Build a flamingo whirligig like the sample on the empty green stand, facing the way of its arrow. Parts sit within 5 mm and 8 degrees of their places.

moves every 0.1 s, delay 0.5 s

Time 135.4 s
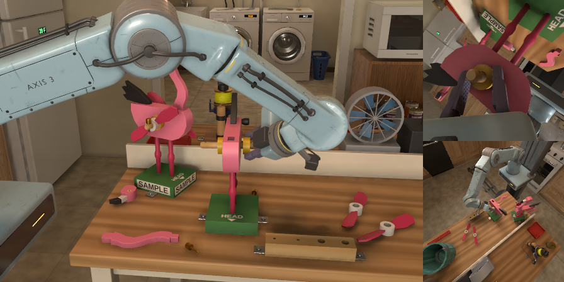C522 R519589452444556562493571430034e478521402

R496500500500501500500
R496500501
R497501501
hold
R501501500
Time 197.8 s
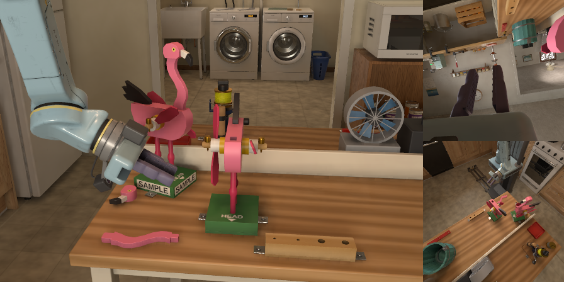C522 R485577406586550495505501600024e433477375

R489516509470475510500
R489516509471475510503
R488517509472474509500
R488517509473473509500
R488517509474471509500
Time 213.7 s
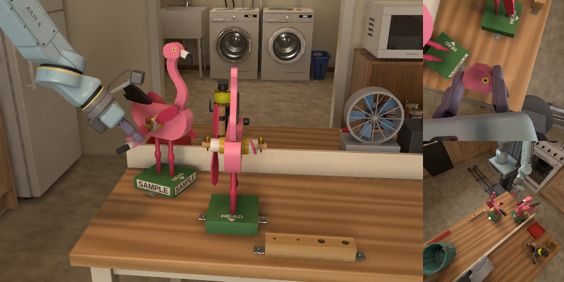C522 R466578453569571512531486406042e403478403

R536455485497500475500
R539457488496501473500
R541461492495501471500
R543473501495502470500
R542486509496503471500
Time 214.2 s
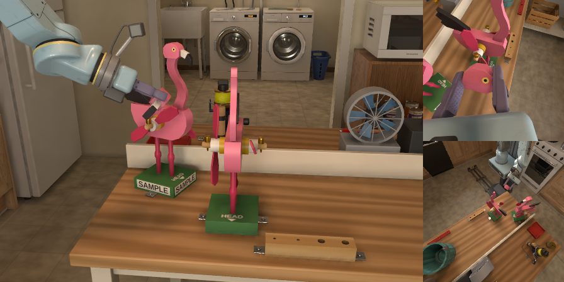C522 R481553442590542511525471408042e398471395

R532499512497502478500
R520506511498501486500
R509506506
R503504503499500498500
hold
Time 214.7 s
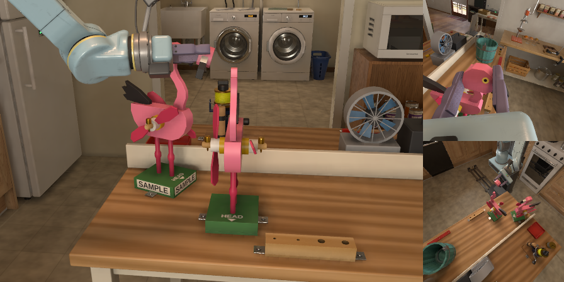C522 R502531436600494508504456410042e402477402

hold
hold
R500502500
R499504501
R499505501
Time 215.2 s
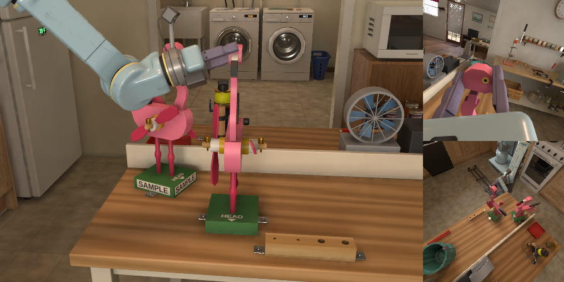C522 R512532441595471506492453412042e408491414

R499505501499501501500
R500505500
R500505500500500500500
R500506500
R500506500
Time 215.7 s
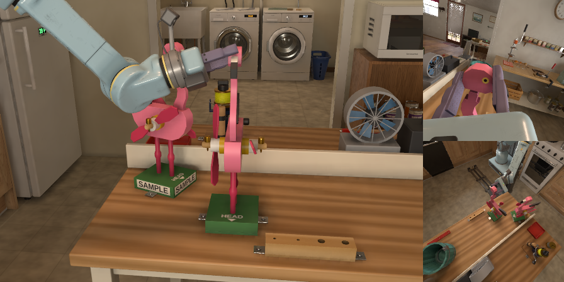C522 R512533441595471507492453412042e408492415

R500505500
R500505500
R500505500
R500504500
R500502500
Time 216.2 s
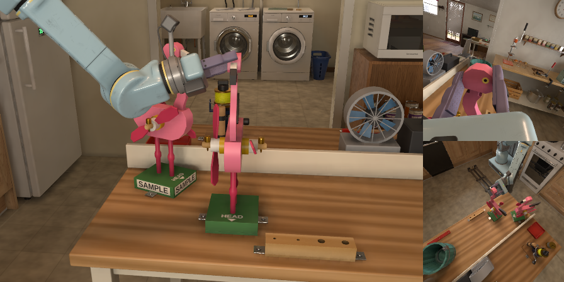C522 R512536441596471506491452412042e409493416

R500501500
hold
hold
R500501500500500500510
hold
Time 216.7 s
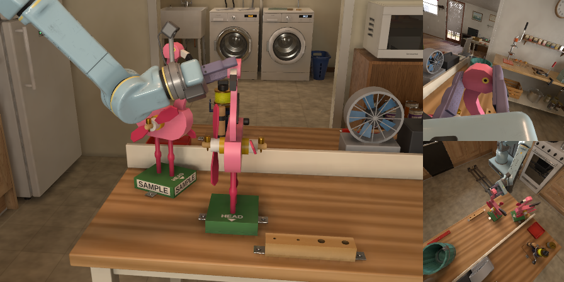C522 R512538441596471506491453412042e409495417

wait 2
R497500499
R492501497
R484503496
R477505495
R472505492
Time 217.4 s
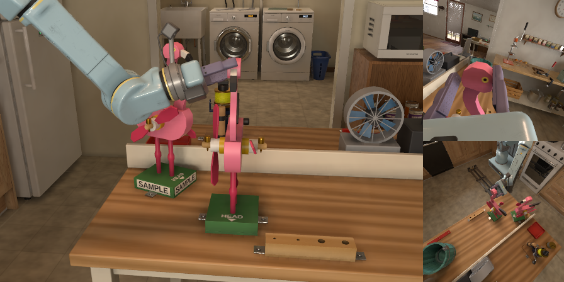C522 R512539441596471506491453412052e409495418

R470503485
R469501480e484487494
R469500478
R473500480
R478500484
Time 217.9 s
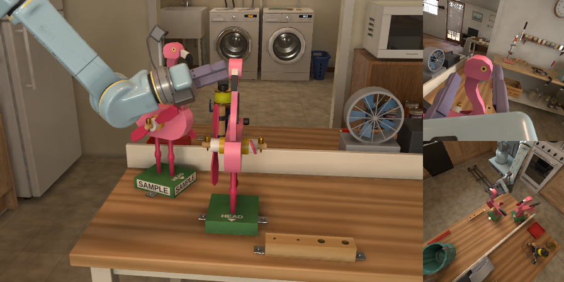C522 R506540440596471506491453412052e405494418

R486500489
R494500495
hold
hold
hold
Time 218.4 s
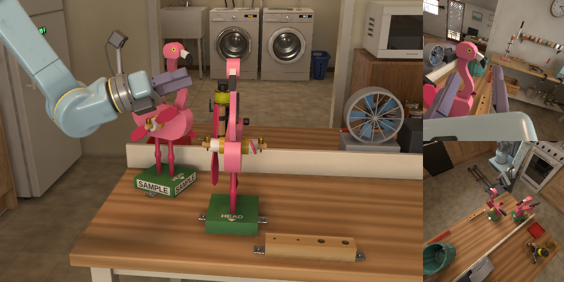C522 R489541430596471506492453412052e396487415

hold
hold
hold
hold
hold
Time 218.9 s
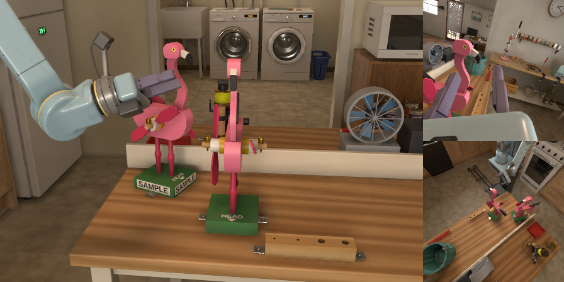C522 R485541427596471506491453412052e393486415

hold
hold
hold
hold
hold
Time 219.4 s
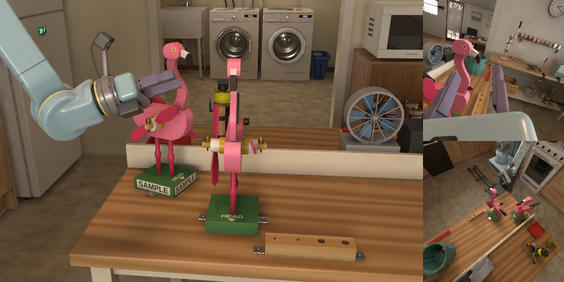C522 R485541427596471506491453412052e394486415

hold
hold
hold
hold
hold
